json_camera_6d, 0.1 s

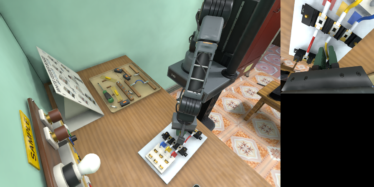R 185 174 719, 0 69 72, -99 -11 10, 12. Base. Camera 1484, 0 -70 -72
{"arm": {"position": [0.185, 0.174, 0.719], "rotation": [-0.148, 0.712, -0.686, -0.989, -0.106, 0.103], "gripper": 0.012}, "base": [0.000, 0.000, 0.000]}

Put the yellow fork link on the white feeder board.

{"arm": {"position": [0.185, 0.174, 0.719], "rotation": [-0.147, 0.714, -0.685, -0.989, -0.105, 0.103], "gripper": 0.016}, "base": [0.000, 0.000, 0.000]}
